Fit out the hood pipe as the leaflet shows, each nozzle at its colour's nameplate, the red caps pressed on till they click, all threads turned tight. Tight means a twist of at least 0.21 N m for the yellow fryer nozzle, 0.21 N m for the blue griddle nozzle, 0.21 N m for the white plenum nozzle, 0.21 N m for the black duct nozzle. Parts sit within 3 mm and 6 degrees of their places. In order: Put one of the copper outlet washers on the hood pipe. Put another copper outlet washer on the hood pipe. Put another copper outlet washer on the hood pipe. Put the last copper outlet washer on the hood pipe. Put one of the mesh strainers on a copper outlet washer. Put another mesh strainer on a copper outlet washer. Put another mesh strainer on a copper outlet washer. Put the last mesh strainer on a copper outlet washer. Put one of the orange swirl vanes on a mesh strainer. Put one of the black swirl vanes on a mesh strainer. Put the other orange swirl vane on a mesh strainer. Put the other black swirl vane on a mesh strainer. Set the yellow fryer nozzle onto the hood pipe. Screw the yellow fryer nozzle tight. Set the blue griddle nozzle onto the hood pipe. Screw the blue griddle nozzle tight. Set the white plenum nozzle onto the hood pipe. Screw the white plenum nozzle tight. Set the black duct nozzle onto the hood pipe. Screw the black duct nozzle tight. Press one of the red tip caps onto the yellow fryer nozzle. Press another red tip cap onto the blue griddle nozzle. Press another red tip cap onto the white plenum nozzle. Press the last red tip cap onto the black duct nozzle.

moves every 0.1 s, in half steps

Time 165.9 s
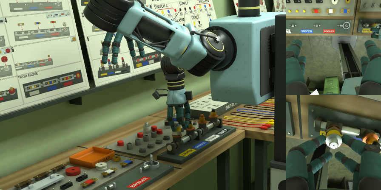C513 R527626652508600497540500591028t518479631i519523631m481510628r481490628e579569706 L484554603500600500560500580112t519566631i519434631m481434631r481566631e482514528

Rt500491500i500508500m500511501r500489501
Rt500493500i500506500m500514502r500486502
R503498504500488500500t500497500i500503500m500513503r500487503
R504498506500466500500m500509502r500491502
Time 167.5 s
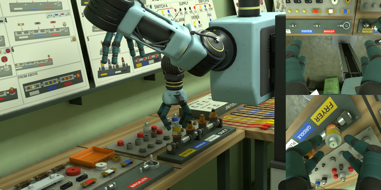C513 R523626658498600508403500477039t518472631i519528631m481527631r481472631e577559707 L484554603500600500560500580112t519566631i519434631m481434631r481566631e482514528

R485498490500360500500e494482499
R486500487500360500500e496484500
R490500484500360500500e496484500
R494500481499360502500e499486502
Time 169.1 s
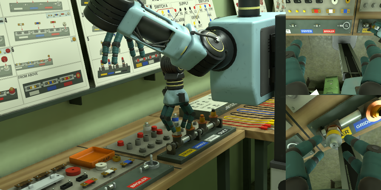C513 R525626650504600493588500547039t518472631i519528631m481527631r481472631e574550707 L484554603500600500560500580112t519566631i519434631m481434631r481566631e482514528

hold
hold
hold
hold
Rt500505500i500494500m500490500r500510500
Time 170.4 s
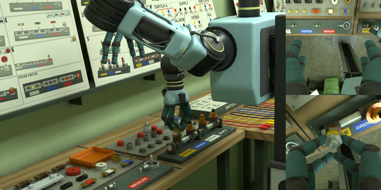C513 R525626650503600493591500541023t518481630i519520631m481506627r481494627e574550707 L484554603500600500560500580112t519566631i519434631m481434631r481566631e482514528

R487498496500606500500t500512496i500478492m500492497r500508497
R483498498500630500500i500479492m500493497r500507497e502504501
R481498502500638500500t500511497i500480493m500494498r500506498
R482498505499640502500t500510497i500482494m500495498r500504498
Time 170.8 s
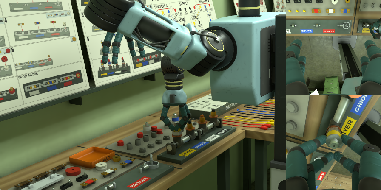C513 R522626650498600492594500467023t518482630i519521631m481507627r481494627e575551707 L484554603500600500560500580112t519566631i519434631m481434631r481566631e482514528

R482498509499640502500t500509498i500483495m500496499r500503499
R487498514500640500500t500507498i500485495m500498499r500501499
R488500514500642500500t500506498i500486495m500499499r500501500e502506501
R492500516500642500500t500505498i500488496m500501500r500499500
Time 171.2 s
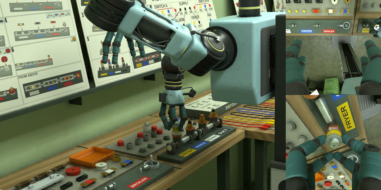C513 R520626653493600496537499407024t518481631i519521631m481507628r481493628e576553708 L484554603500600500560500580112t519566631i519434631m481434631r481566631e482514528

R497500519502642501500t500504499i500489497m500502501r500498501
R501498521502640501500i500490497m500502501r500498501
R506498521502640501500t500506498i500488496m500500501r500500501
R508500520500642500500m500499500r500501500e501514498
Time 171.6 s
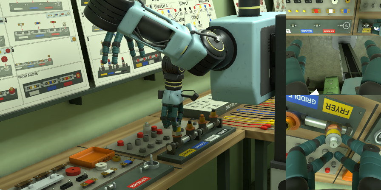C513 R520626656492600504455500411024t518480631i519520631m481509629r481492628e576555708 L484554603500600500560500580112t519566631i519434631m481434631r481566631e482514528

R514500516500642500500i500489497r500501500e501514498
R518500513500642500500e501514498
R520500510500640500500e503514499
R520500505500640500500
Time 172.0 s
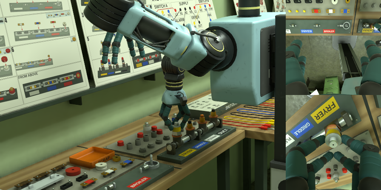C513 R523626658498600508403500475024t518480631i519520631m481508629r481492628e577558708 L484554603500600500560500580112t519566631i519434631m481434631r481566631e482514528

R522500500500642500500
R522500495500642500500
R520500492500642500500
R517498488500640500500e502518496
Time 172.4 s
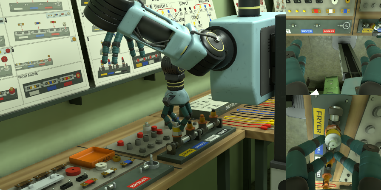C513 R526626658505600507418500557024t518480631i519520631m481508628r481492628e578562707 L484554603500600500560500580112t519566631i519434631m481434631r481566631e482514528

R514498485500640500500
R511500481500642500500
R508500479500642500500
R503500479500642500500
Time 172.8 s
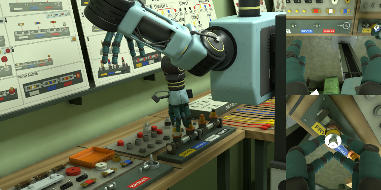C513 R528626655508600502478500597024t518480631i519520631m481508628r481492628e579566707 L484554603500600500560500580112t519566631i519434631m481434631r481566631e482514528

R501500480500632500500e504520495
R498500486500594500500
hold
hold
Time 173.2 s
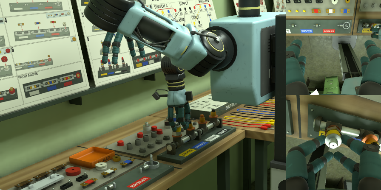C513 R528626652508600497539500592024t518480631i519520631m481508628r481492628e579569706 L484554603500600500560500580112t519566631i519434631m481434631r481566631e482514528

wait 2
R501498498500500500500t500505499i500492498
Rt500502500i500497499
R501500498500502500500t500499500i500501500m500501500r500499500
R502500501t500497500i500503500m500504500r500496500
Rt500495500i500504500m500506501r500494501
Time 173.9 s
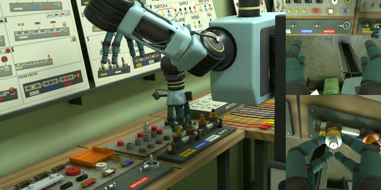C513 R527626652508600497540500592027t518479631i519522632m481509629r481491628e579569706 L484554603500600500560500580112t519566631i519434631m481434631r481566631e482514528

R502500501500496500500t500489500i500510499m500517502r500482502
R504498502500476500500t500493500i500507500m500517502r500483502
R505498504500452500500i500504500r500486502
R505500512500416500500m500508501r500492501
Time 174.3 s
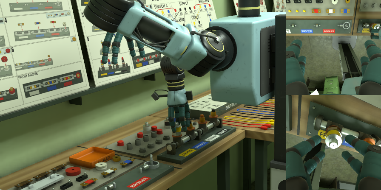C513 R528626653508600498523500597043t518470631i519530631m481526631r481474631e579568706 L484554603500600500560500580112t519566631i519434631m481434631r481566631e482514528

R503502517500386500500
R499502520500366500500t501500500e493472505
R497502521500360500500
R494502517500358500500
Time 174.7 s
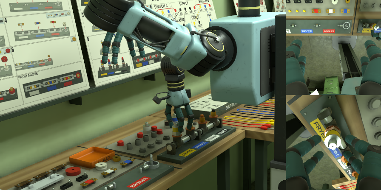C513 R527627656507600504447500585043t519470631i519530631m481529631r481471631e578565707 L484554603500600500560500580112t519566631i519434631m481434631r481566631e482514528

R490502515500358500500
R486502511500356500500
R483504507500356500500e491478500
R482504505500358500500e493478501
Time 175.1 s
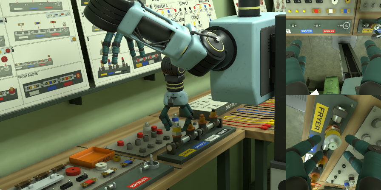C513 R524627658501600508401500515043t519470631i519530631m481529631r481471631e577561707 L484554603500600500560500580112t519566631i519434631m481434631r481566631e482514528

R482504500500358500500e493476501
R483504494500358500500e495478502
R485504490500358500500
R486504487500358500500
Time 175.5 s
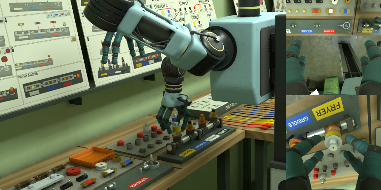C513 R521628657495600506424500435043t519470631i519530631m481529631r481471631e576558707 L484554603500600500560500580112t519566631i519434631m481434631r481566631e482514528

R490506484500356500500
R493504483499356502500
R496504480499358502500e496482500
R501504480500358500500
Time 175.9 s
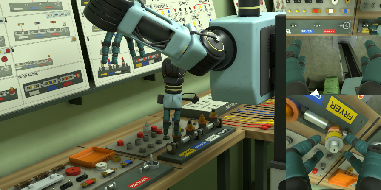C513 R519629654492600500500500400043t519470631i519530631m481529631r481471631e576556707 L484554603500600500560500580112t519566631i519434631m481434631r481566631e482514528

R505502480500358500500
R510502480500358500500
R513502482499358502500
R516502486499358502500e493488496
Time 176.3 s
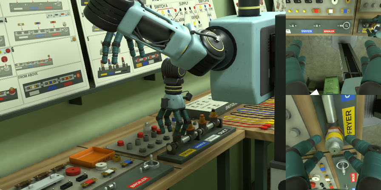C513 R521630651495600493576500435043t519470631i519530631m481529631r481471631e575554707 L484554603500600500560500580112t519566631i519434631m481434631r481566631e482514528

R519500489500364500500
R514500494500404500500
hold
R504500500500484500500
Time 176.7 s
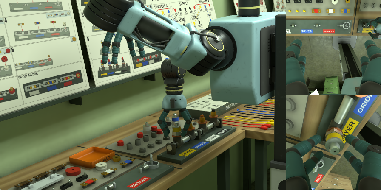C513 R522630650499600492598500482043t519470631i519530631m481529631r481471631e574552707 L484554603500600500560500580112t519566631i519434631m481434631r481566631e482514528

hold
hold
hold
Rt500512500i500488500m500488500r500512500
hold
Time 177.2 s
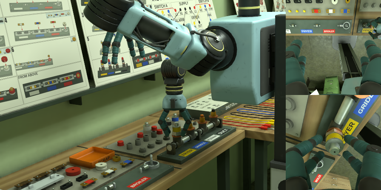C513 R523630650499600492598500482032t519476631i519525632m481524631r481476631e574552707 L484554603500600500560500580112t519566631i519434631m481434631r481566631e482514528

Rt500512500i500487500m500488500r500512500
Rt500501499i500495498m500497498r500503498
Rt500509496i500481492m500486493r500514493
Rt500518491i500468484m500475486r500525486
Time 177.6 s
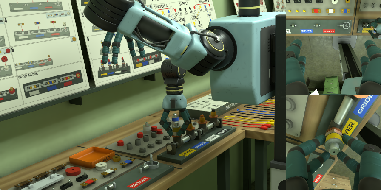C513 R523630650499600492598500482025t519480630i519522631m481511628r481489628e574552707 L484554603500600500560500580112t519566631i519434631m481434631r481566631e482514528

Rt500521490i500465481m500472484r500528484
R500498500500504500500t500524489i500461479m500478488r500522488
R497498501500516500500r500520489
R496496503502536501500
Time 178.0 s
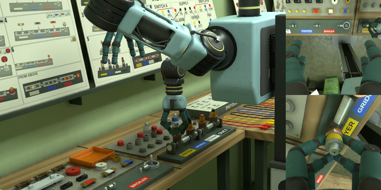C513 R522630650499600492597499477023t519481630i519521631m481505626r481495626e574552707 L484554603500600500560500580112t519566631i519434631m481434631r481566631e482514528

R491498505501570503500m500480487r500520487
R488498507501602503500
R488498512500622500500e504506502
R488498514500628500500e502504501
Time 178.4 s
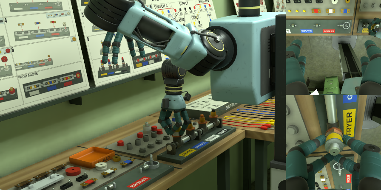C513 R520630651494600494568500426023t519482630i519521631m481505626r481495626e575554707 L484554603500600500560500580112t519566631i519434631m481434631r481566631e482514528

R492498516500630500500
R494498517502630501500
R497498519502630501500
R502498519502630501500
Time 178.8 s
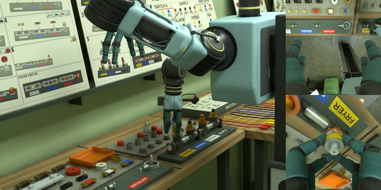C513 R519630654492600500496500400023t519481630i519521631m481505626r481495626e575555707 L484554603500600500560500580112t519566631i519434631m481434631r481566631e482514528

R505496518500632500500e503514499
R507498517500632500500e501512498
R511498514500630500500e503514499
R514498513502630501500e503514499
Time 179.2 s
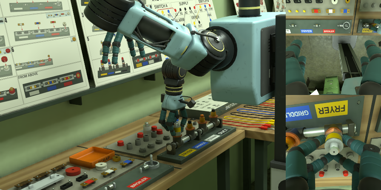C513 R521630657494600506426500432023t519481630i519521631m481505626r481495626e576558707 L484554603500600500560500580112t519566631i519434631m481434631r481566631e482514528

R515498510502630501500e503514499
R517498506500630500500
R519498503500630500500
R520498501500632500500
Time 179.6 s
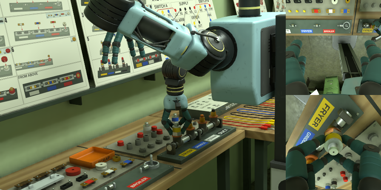C513 R524630658500600508400500504023t519481630i519520631m481505626r481495626e577561707 L484554603500600500560500580112t519566631i519434631m481434631r481566631e482514528

R518498495500632500500
R517498493500630500500e503522495
R515498492500620500500e505516498
R512498490500608500500
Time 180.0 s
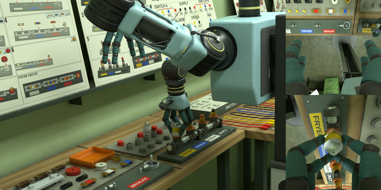C513 R527630657506600506430500571023t519480630i519520631m481505626r481495626e578565706 L484554603500600500560500580112t519566631i519434631m481434631r481566631e482514528

R509498491500592500500
R506498492500578500500
R504498493500562500500
R504498493500550500500
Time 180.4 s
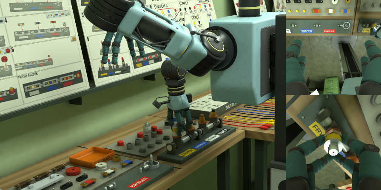C513 R528630655508600503468500595023t518480630i519520631m481505626r481495626e579568706 L484554603500600500560500580112t519566631i519434631m481434631r481566631e482514528

R503498495500538500500
R502498496499530502500
hold
R503498499500510500500
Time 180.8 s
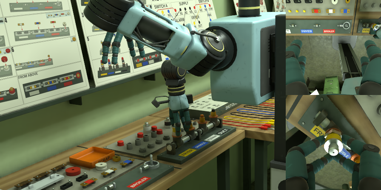C513 R528630655508600502483500599023t518480630i519520631m481505626r481495626e579569706 L484554603500600500560500580112t519566631i519434631m481434631r481566631e482514528

hold
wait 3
Rt500513496i500479492m500489494r500511494
Rt499500500i500499500m500499500r500499500
R502498501499504502500t500498500i500502500m500502500r500498500
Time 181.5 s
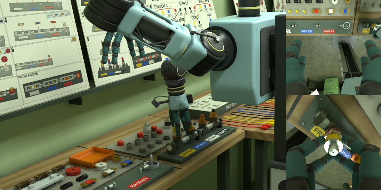C513 R528630655509600502484500599025t517479631i519521631m481506626r481494626e579570705 L484554603500600500560500580112t519566631i519434631m481434631r481566631e482514528

Rt501496500i500504500m500504500r500496500
Rt501493500i500507500m500513502r500488502
Rt501492500m500516503r500485503
Rt501496500i500503499m500515503r500486503
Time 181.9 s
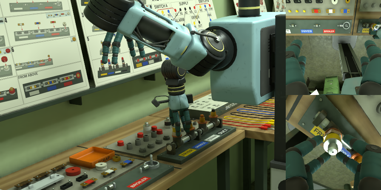C513 R528630655508600501485500599039t518472631i519527632m481516628r481484628e580570706 L484554603500600500560500580112t519566631i519434631m481434631r481566631e482514528

R503494499t500501500m500510502r500490502
R503474499m500506502r500494502
R503448504500498500500
R503428526m500502501r500498501e511460519
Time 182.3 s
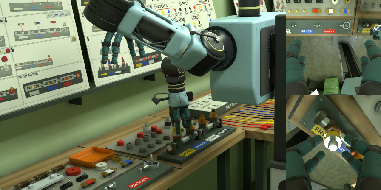C513 R528626655508600501485500599038t518473631i519527631m481526631r481474631e580568706 L484554603500600500560500580112t519566631i519434631m481434631r481566631e482514528

R506424552500490500500
R505442576496454503500
R504464591494412504500
R501484607495388506500
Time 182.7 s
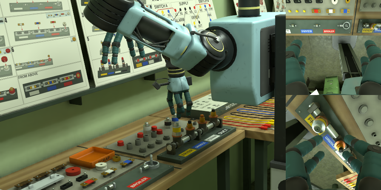C513 R528616666506600501462501592038t518473631i519527631m481527631r481473631e587561711 L484554603500600500560500580112t519566631i519434631m481434631r481566631e482514528

R499494620496382507500
R496498627498384508500
R495500629499384506500
R494498631501384507500e547478509
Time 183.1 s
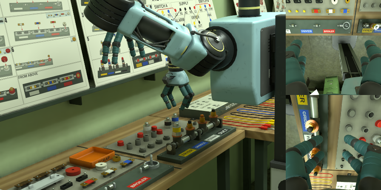C513 R527615688501600501411500546038t518473631i519528631m481527631r481473631e598558714 L484554603500600500560500580112t519566631i519434631m481434631r481566631e482514528

R494498631503382508500
R494498631505380509500
R492498630507376508500
R493498628509372509500
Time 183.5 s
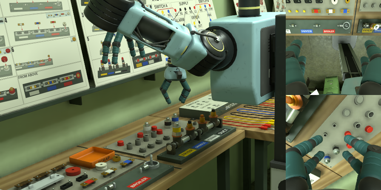C513 R526615711496600500403496476038t518473631i519528631m481527631r481473631e605555715 L484554603500600500560500580112t519566631i519434631m481434631r481566631e482514528

R493498623512370508500
R495502605513368509500e502492501
R494508584515370510500
R496520572516388508500
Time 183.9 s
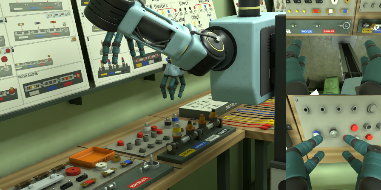C513 R525616730490599501449495414038t518473631i519528631m481527631r481473631e606554715 L484554603500600500560500580112t519566631i519434631m481434631r481566631e482514528

R498534568514412507500
R497558565509448504500
R495580560505476503500
R492582543
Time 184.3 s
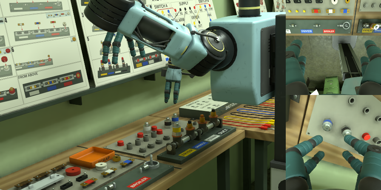C513 R524623741486599501485499401038t518473631i519528631m481527631r481473631e603558715 L484554603500600500560500580112t519566631i519434631m481434631r481566631e482514528

R493572523
R496546509
hold
hold
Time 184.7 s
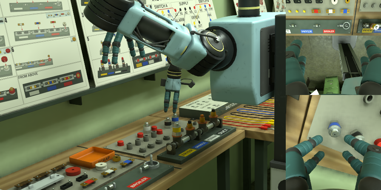C513 R523634746486599502486500401038t518473631i519528631m481527631r481473631e599562714 L484554603500600500560500580112t519566631i519434631m481434631r481566631e482514528

hold
hold
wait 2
R500498496
hold
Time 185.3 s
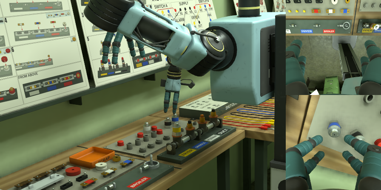C513 R523634745486599502486500401038t518473631i519528631m481527631r481473631e599562714 L484554603500600500560500580112t519566631i519434631m481434631r481566631e482514528

R500498496
hold
hold
hold
R501516498
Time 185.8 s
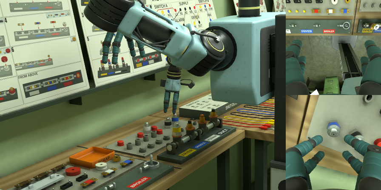C513 R523634745486599502486500401038t518473631i519528631m481527631r481473631e599562714 L484554603500600500560500580112t519566631i519434631m481434631r481566631e482514528

R501534498
R501546498500498500500
R501544498
R501530498
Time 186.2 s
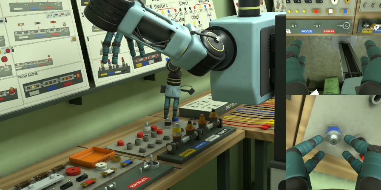C513 R523642745486599501487500401038t518473631i519528631m481527631r481473631e597565713 L484554603500600500560500580112t519566631i519434631m481434631r481566631e482514528

hold
hold
hold
Rt500505500i500495500m500495500r500505500
Rt500510500i500489500
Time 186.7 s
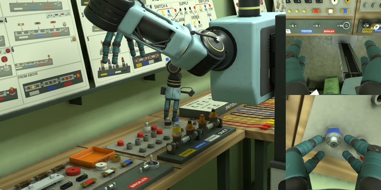C513 R523643745486599502487500401036t518474631i519527631m481526631r481474631e597566712 L484554603500600500560500580112t519566631i519434631m481434631r481566631e482514528

Rt500507501m500495500r500505500
Rt500504500i500496500m500495500r500505500
Rt500499500i500502500m500495500r500505500
Rt500504499i500496499m500497499r500503499
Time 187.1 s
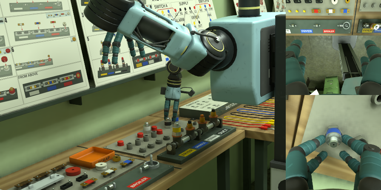C513 R523643745486599502487500401027t518479631i519522631m481520631r481480631e597566712 L484554603500600500560500580112t519566631i519434631m481434631r481566631e482514528

Rt500509497i500487496m500491496r500509496
Rt500513496i500480493m500485494r500515494
Rt500514495i500478492m500484494r500515494
Ri500478492r500511496
